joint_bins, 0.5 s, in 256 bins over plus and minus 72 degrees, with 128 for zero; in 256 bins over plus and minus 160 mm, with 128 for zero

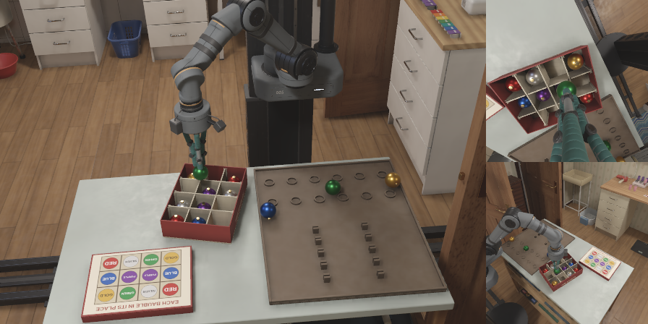R joints -7 61 35 92 -17 64 11, 451 -300 140, -1 1 -100, -99 -15 1, 9. Torso joints 773. Base. Camera 1796 -216 1164, -79 3 -61, 7 100 -4

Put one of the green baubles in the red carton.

139 119 135 115 126 136 123 16 128 128 128 128
